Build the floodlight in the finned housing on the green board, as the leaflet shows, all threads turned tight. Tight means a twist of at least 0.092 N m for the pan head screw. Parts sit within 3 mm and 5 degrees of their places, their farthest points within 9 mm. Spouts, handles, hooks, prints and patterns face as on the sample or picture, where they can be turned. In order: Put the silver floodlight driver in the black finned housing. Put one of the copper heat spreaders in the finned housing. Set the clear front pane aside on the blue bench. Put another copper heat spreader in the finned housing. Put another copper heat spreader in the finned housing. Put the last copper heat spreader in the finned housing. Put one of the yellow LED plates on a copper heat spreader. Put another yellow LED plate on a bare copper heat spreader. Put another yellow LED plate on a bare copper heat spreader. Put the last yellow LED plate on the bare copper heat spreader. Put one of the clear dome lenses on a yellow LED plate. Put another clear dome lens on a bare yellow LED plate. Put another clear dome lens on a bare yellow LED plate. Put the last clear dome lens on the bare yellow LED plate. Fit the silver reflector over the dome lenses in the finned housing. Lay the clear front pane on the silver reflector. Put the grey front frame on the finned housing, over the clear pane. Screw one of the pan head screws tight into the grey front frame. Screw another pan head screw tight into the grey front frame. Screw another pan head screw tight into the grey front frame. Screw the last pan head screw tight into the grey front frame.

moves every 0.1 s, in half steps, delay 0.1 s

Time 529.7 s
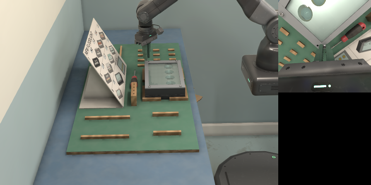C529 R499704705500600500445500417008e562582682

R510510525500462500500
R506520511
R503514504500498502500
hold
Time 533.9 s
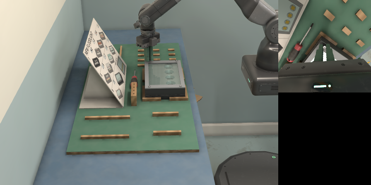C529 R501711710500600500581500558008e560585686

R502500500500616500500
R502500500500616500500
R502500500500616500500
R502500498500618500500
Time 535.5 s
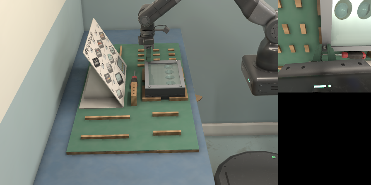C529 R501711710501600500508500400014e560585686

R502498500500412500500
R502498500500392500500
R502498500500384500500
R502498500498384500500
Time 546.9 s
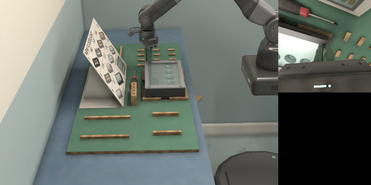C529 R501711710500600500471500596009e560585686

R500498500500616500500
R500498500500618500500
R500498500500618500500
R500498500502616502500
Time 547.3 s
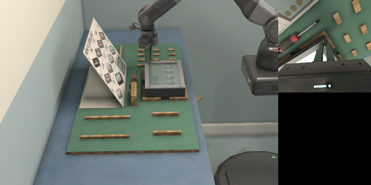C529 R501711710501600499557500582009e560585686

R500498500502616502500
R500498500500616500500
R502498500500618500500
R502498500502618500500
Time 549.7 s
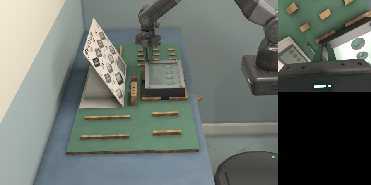C529 R501711710500600500595500470014e560585686

R502498498500384500500
R502498500500382500500
R502498500500382500500
R502498500500384500500
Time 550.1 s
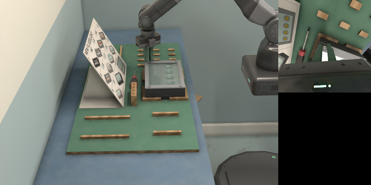C529 R501711710500600500583500556014e560585686

R502498500500384500500
R502498500500384500500
R502498500500384500500
R502500500500382500500
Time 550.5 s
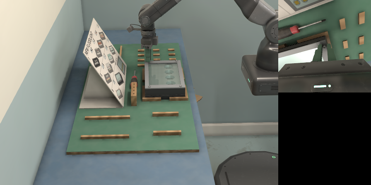C529 R501711710500600500509500600014e560585686

R502500500500382500500
R502498500500384500500
R502498500500384500500
R502498498500384500500
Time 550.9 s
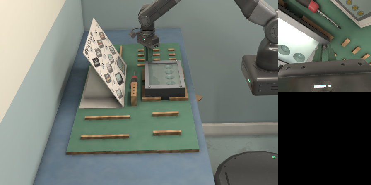C529 R501711710500600500428501569014e560585686

R502498498500382500500
R502498500500382500500
R502498500500384500500
R502498500500384500500
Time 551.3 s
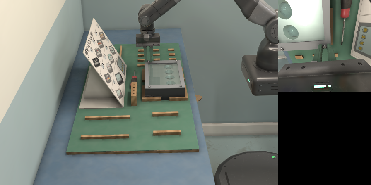C529 R501711710501600500401501487014e560585686

R502498500500382500500
R502500500500386502500
R502500500498404502500
R502500500500426500486
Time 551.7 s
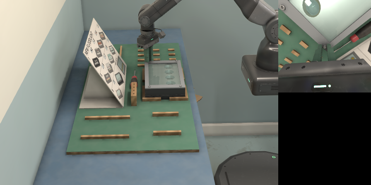C529 R501711710500600500445500416014e560585686

R502500500500458500500
hold
R502498500
hold
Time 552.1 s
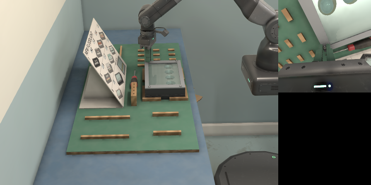C529 R501712710500600500469500405009e560585686

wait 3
R502498500500530500500
R502498500500562500500
R502498500500588500500
R502498500500608500500
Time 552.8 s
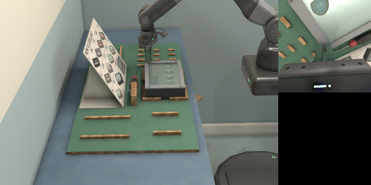C529 R501712710500600500448500415009e559585686

R502498500500616500500
R502498500500616500500
R502498500500616500500
R502498500500616500500
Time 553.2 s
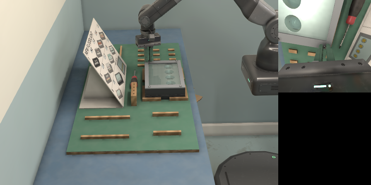C529 R501712710500600500401500483009e559585686

R502498500500616500500
R502498500500618500500
R502498500500618500500
R502498500500616500500
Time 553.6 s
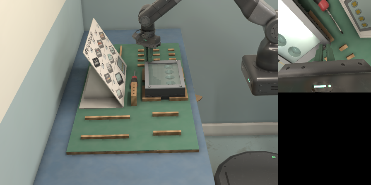C529 R501712710500600500425500566009e560585686

R502498500500616500500
R502498500500616500500
R502498500500618500500
R502498500500618500500
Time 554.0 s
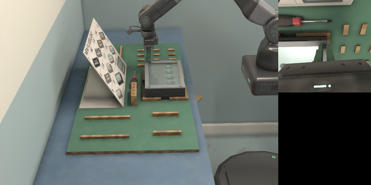C529 R501712710500600500504500600009e560585686

R502498500500616500500
R502498500500616500500
R502498500500616500500
R502496500500618500500
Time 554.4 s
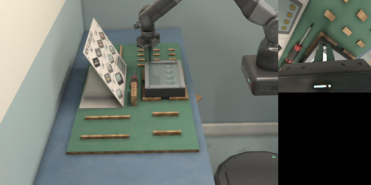C529 R501712710500600500581500559009e560585686

R502496500500618500500
R502496500500616500500
R502496500500616500500
R502496500500618500500
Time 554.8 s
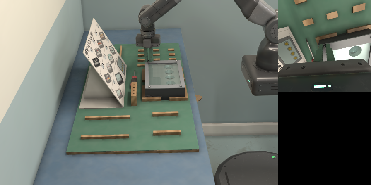C529 R501712710500600500597500474009e560585686

R502496500500618500500
R502496500500614500500
R502496500500596500500
R502496500500574500510
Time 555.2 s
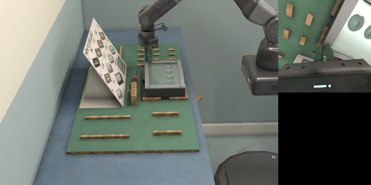C529 R501712710500600500541500409009e559585686

R502496500500542500505
hold
hold
R502498500500496500500
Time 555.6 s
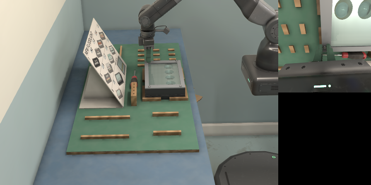C529 R501712710500600500507500400019e560585686

R502498500500470500500
R502498500500440500500
R502498500500412500500
R502498498500392500500
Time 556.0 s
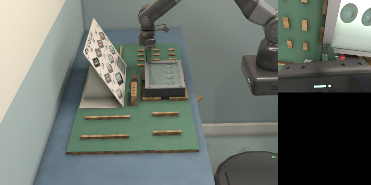C529 R501711710500600500530500404014e560585686

R502498498500384500500
R502498500500384500500
R502498500500384500500
R502498500500384500500
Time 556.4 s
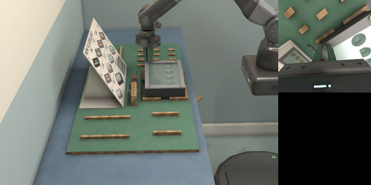C529 R501711710500600500591500459014e560585686

R502498500500384500500
R502500500500382500500
R502500500500382500500
R502498500500384500500
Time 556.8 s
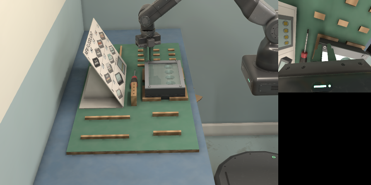C529 R501711710500600500589500546014e560585686

R502498500500384500500
R502498498500382500500
R502498498500382500500
R502498500500384500500
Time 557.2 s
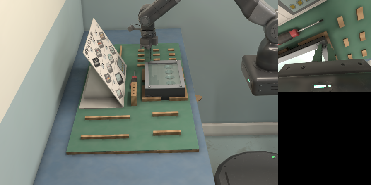C529 R501711710500600500520500598014e560585686

R502498500500384500500
R502498500500384500500
R502498500500384500500
R502500500500382500500
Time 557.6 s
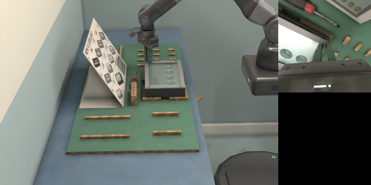C529 R501711710500600500436500577014e560585686

R502500500500382500500
R502498500500384500500
R502498500500384500500
R502498498500382500500
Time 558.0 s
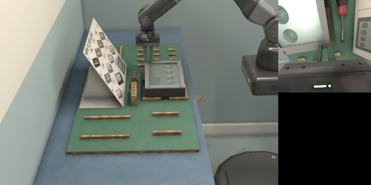C529 R501711710501600500400501499014e559585686

R502498498500382500500
R502498500498388500500
R502500500498404500500
R502502500500426502486
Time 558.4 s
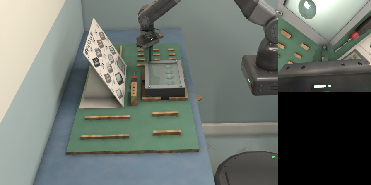C529 R501711710501600500438501422014e559585686

R502500500500458502500
R502498500500486500500
hold
hold
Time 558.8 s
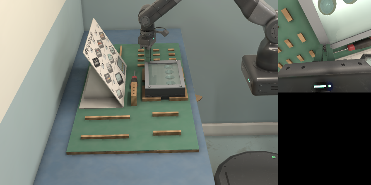C529 R501712710500600500469500405009e559585686

hold
R502498500500530500500
R502498500500564500500
R502498500500590500500
R502498500500606500500
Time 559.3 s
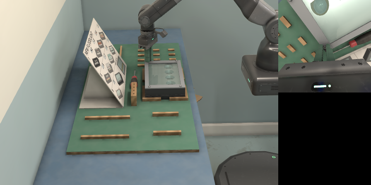C529 R501712710501600500448500415009e559585686

R502498500500614500500
R502498500500616500500
R502498500502618500500
R502498500502618500500
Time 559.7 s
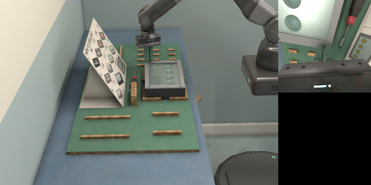C529 R501712710500600500401500483009e559585686

R502498500500616500500
R502498500500616500500
R502498500500618500500
R502498500500618500500
